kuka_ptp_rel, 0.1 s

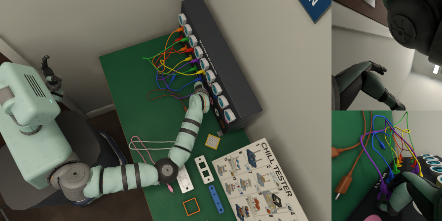R joints 85 51 -61 67 98 -46 -45, 754 -175 853, 58 -15 -80, 26 97 0, 5, tips 18 27 90, 16 50 92, 5 38 53. L joints -30 23 -18 144 0 79 27, 238 229 1001, 48 -50 72, -5 -83 -55, 81, tips 13 10 103, 18 -89 104, 3 -90 105. Torso joints 136. Base. Camera 349 -424 1875, 18 25 -95, 81 -58 0

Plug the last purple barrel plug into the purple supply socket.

R: PTP_REL {A1 -0.28, A2 0.93, A3 -0.32, A4 2.13, A5 -1.18, A6 0.33, A7 1.82}
R: GRIP(8.9)
R: SET_thumb({thumb_x -0.4, thumb_y -2.5, thumb_z 0.0})
R: SET_index({index_x -0.6, index_y 3.3, index_z -0.5})
L: PTP_REL {A1 -0.07, A2 0.01, A3 -0.01, A4 0.03, A5 -0.06, A6 0.07, A7 0.00}
